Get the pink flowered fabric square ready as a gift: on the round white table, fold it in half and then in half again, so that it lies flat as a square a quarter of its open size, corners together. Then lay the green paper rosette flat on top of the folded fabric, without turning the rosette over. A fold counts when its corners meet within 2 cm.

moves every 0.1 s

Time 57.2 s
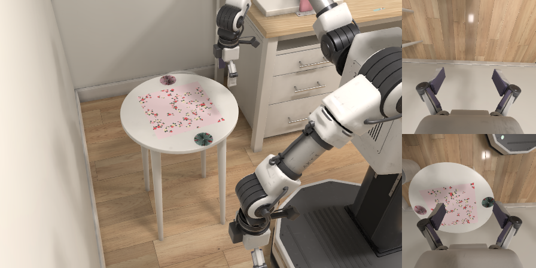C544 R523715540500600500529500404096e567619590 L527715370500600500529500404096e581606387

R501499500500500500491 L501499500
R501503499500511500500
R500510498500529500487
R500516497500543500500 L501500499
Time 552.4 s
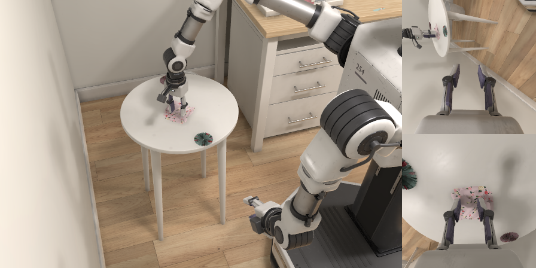C544 R479753539500600500411500545036e523633547 L534732414470562572532578446040e567621378

R501516500500500500505
R500509500
R500504500500500500509
R499503501
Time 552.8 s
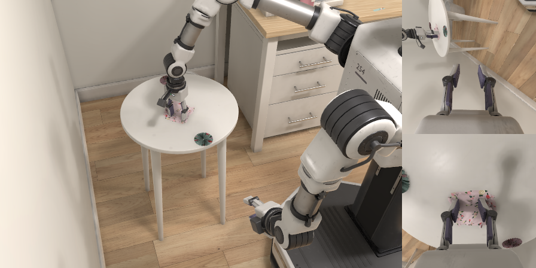C544 R479757539500600500411500546044e522637546 L535732414470562572531578446040e567621378

R498502501500500500505
R498503502
R498502502500500500504
hold
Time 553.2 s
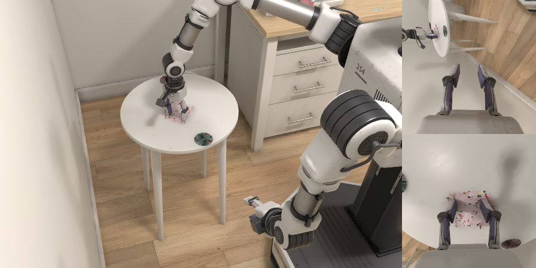C544 R478757539501600500411501546054e521637546 L534732414470562572532578446040e567621378

R499502501
R499502501500500501500
hold
hold
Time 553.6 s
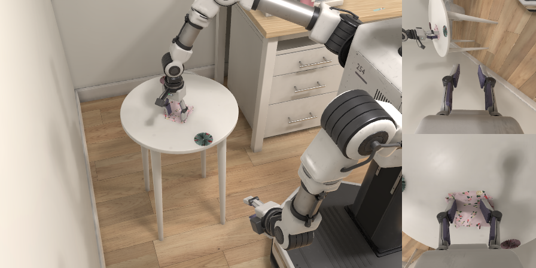C544 R477757539501600500411501545054e521638546 L535732414470562572531578446040e567621378

hold
R501495500
R501488500501500501506
R501482501501500500500
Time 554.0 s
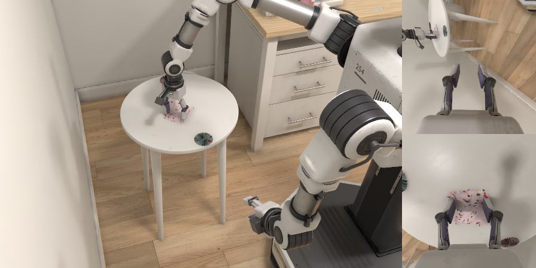C544 R477755540500600500411500545062e522636547 L534732414471562572532578446040e567621378

R501479503502500499512
R501479507506500497500
R501480511510500495513
R501484515514500493500
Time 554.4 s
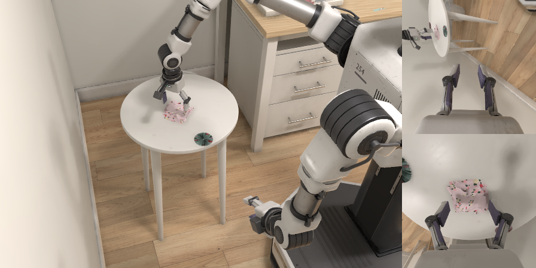C544 R477748543505599509411501545084e523632547 L534732414470562572532578446040e567621378

R501487516516500492500
R501492511512500495500
hold
R502499501
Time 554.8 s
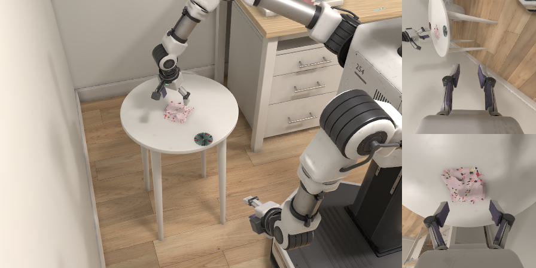C544 R477745547511597521411500546084e522632543 L534732414470562572532578446040e567621378

hold
hold
hold
R500500504506503496500
R499501509512507493500
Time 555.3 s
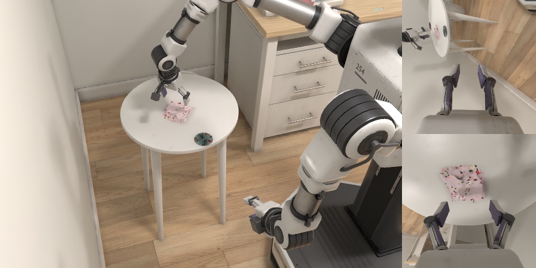C544 R477745548515596525412501548084e522633542 L535732414470562572531578446040e567621378

R498503512516509491500
R499503512516509491500
R499504512516509490500
R499504512516509490500
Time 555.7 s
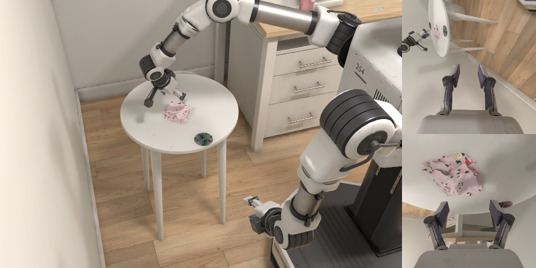C544 R476747553531585542419501559084e517644534 L534732414470562572532578446040e567621378

R499506512515509489500
R498506511515509489500
R498507511514509488500
R499507509513508489500
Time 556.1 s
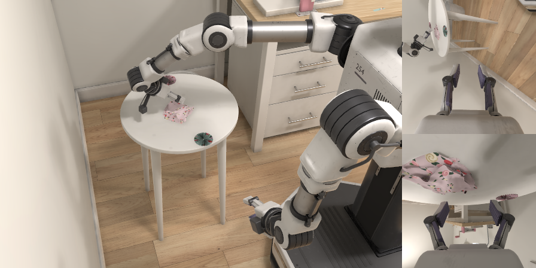C544 R475750557547572551426501568084e514665528 L534732414470562572532578446040e567621378

R501505506509505492500
hold
hold
hold
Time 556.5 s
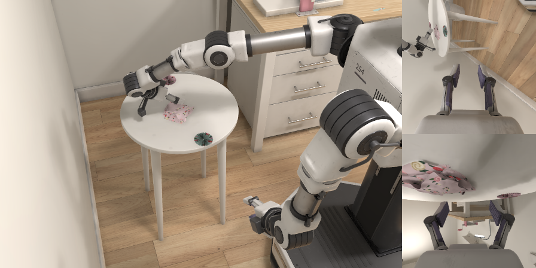C544 R475751558555564554430501571084e515680527 L534732414470562572532578446040e567621378

hold
hold
hold
R503498500
R504497500
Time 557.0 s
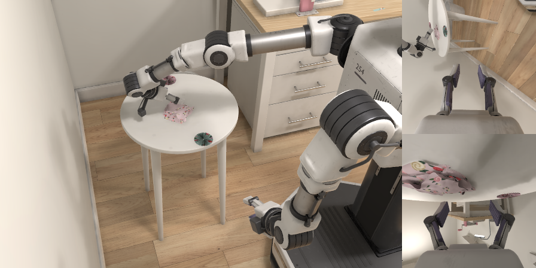C544 R475751558554564554429500571084e515679527 L534732414470562572532578446040e567621378

hold
R503498500
hold
hold
hold
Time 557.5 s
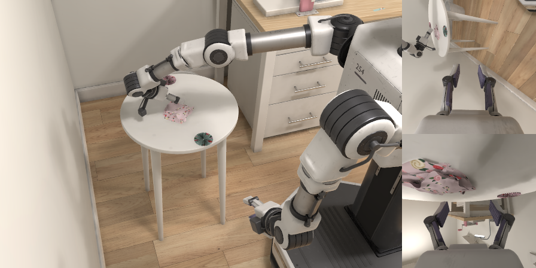C544 R475751558554564554429500571084e515678527 L534732414470562572532578446040e567621378

R501494497495495505495
R501489494490490510500
R501484491487486512490
R500485490485483512500
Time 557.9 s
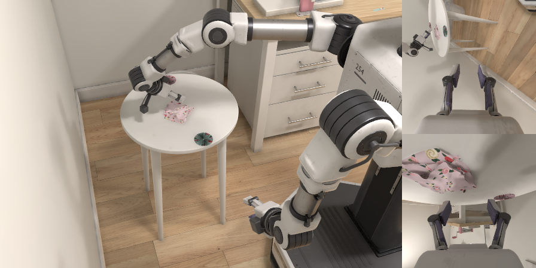C544 R475748557541575552422500562073e515658529 L534732414471562572531578446040e567621378

R498488489483479511495
R497491489483476509500
R497494490484474506497
R496497492484473504500
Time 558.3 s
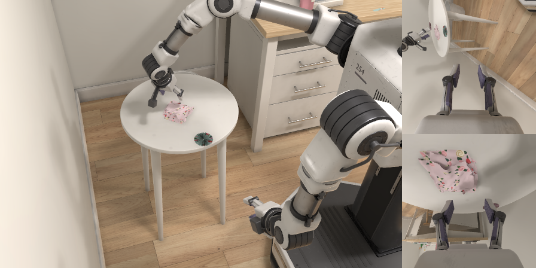C544 R473745553516589543406500535065e519639535 L534732414471562572531578446040e567621378

R496498493485473503496
R496498494485473502500
R495498494486473501500
R495499495487472500497
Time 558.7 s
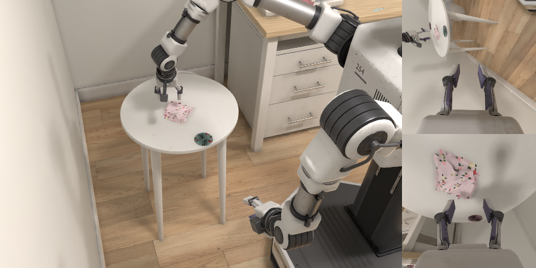C544 R471745550500596527400501497061e522632543 L534732414470562572531578446040e567621378

R495499495489471499494
R496499495490471498500
R495499495492470497496
R495501495494470496500
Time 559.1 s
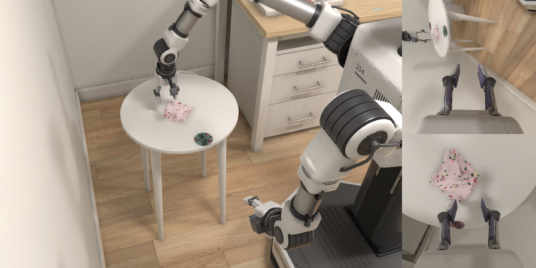C544 R469745548495599512409500459051e524631548 L534732414470562572532578446040e567621378

R496504495495470495497
R496506496495469495500
R497508496495469496496
R497508497495469497500
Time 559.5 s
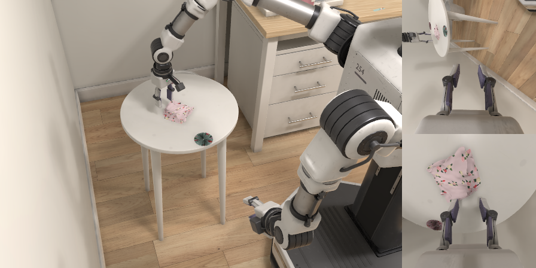C544 R467747547498600504434502425044e522636548 L534732414470562572532578446040e567621378

R497508497496473497500
R498504498498483499500
hold
hold
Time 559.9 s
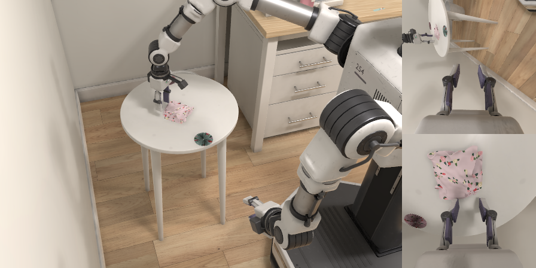C544 R465750546500600500455500411044e521639548 L534732414470562572532578446040e567621378

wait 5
R501499499
hold
hold
hold
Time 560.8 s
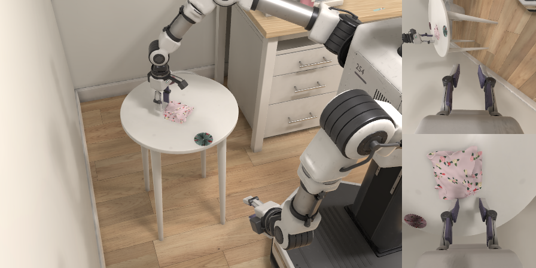C544 R465750546500600500454500411044e521639548 L534732414470562572532578446040e567621378

R501507501500500500481
R501515502
R501519502
R500516501500500500495
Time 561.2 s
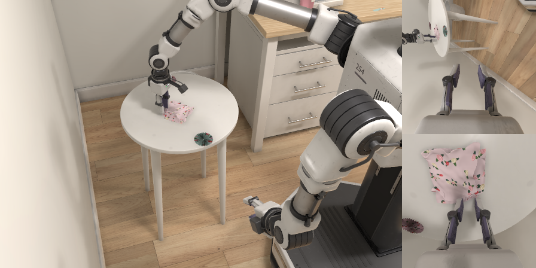C544 R465756547500600500454500411021e520643547 L534732414470562572532578446040e567621378

R502509501
R502503501500500500496
R503502502
R503502503500500500495
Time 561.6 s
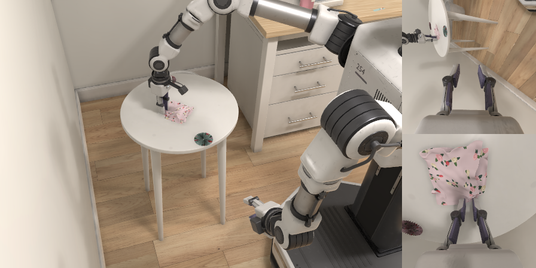C544 R466757547501600500454500411012e519645547 L535732414470562572531578446040e567621378

R503502503
R503502503500500501497
R503502503
R503502503
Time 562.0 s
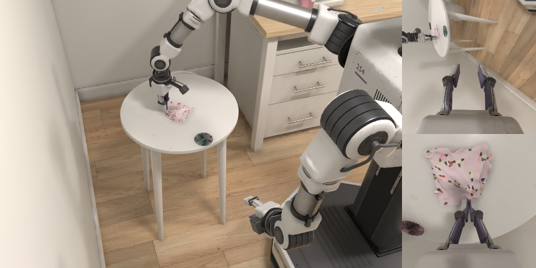C544 R466757548500600500454500411003e520644548 L534732414470562572532578446040e567621378

hold
hold
hold
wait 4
R502499502500500500507
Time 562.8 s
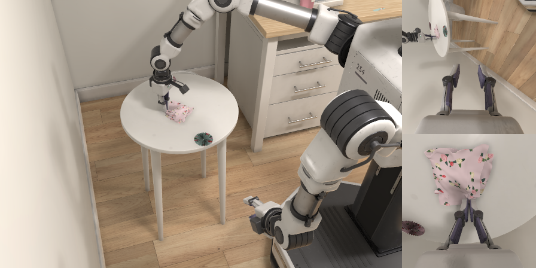C544 R466757548500600500454500411003e520644548 L534732414470562572531578446040e567621378

R503497502500500500510
R503494503
R502490502500500500507
R502486501
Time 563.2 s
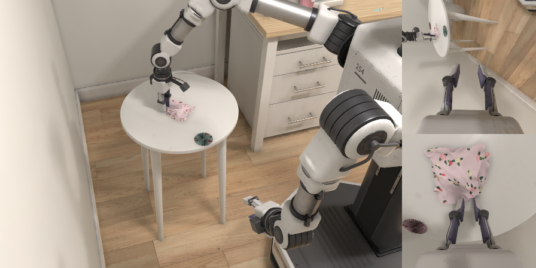C544 R467755550500600500454500411020e521642550 L534732414471562572532578446040e567621378

R501484498501500500516
R499484494
R498487490500500500513
R498491492
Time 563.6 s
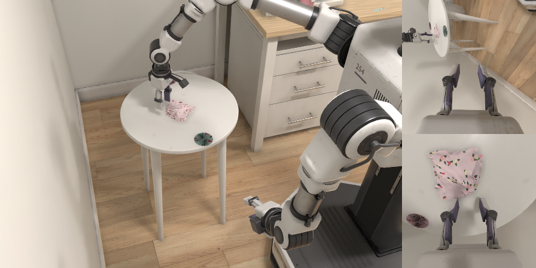C544 R466750547500600500454500411044e522639549 L534732414470562572532578446040e567621378

R499496495
R500499498
hold
hold
hold
